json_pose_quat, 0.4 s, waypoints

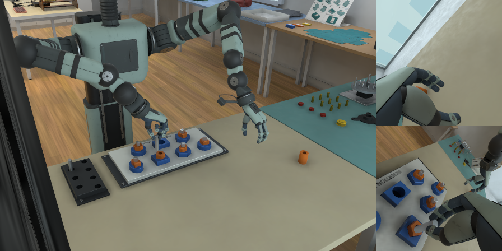R 453 -6 119, 0 0 -100, 8 100 0, 7, tips 13 30 104, 20 49 105, 6 49 105, -8 35 48. L 575 307 90, 0 -1 -100, -97 -24 1, 50, tips 13 -8 104, 20 -70 105, 5 -71 106, -8 -34 55. Base. Camera 1344 -406 698, -75 44 -49, 50 87 1
{"right": {"position": [0.453, -0.006, 0.119], "rotation": [0.002, -0.038, -0.999, 0.001], "gripper": 0.007, "thumb": [0.013, 0.030, 0.104], "index": [0.020, 0.049, 0.105], "middle": [0.006, 0.049, 0.105], "ring": [-0.008, 0.035, 0.048]}, "left": {"position": [0.575, 0.307, 0.090], "rotation": [0.003, 0.789, -0.615, 0.000], "gripper": 0.050, "thumb": [0.013, -0.008, 0.104], "index": [0.020, -0.070, 0.105], "middle": [0.005, -0.071, 0.106], "ring": [-0.008, -0.034, 0.055]}, "base": [0.000, 0.000, 0.000]}

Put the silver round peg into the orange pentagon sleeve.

{"right": {"position": [0.460, 0.004, 0.114], "rotation": [-0.001, -0.039, -0.999, -0.001], "gripper": 0.000, "thumb": [0.013, 0.035, 0.102], "index": [0.020, 0.046, 0.104], "middle": [0.005, 0.047, 0.104]}, "left": {"position": [0.638, 0.388, 0.091], "rotation": [0.002, 0.811, -0.585, 0.000], "thumb": [0.013, -0.007, 0.104]}}
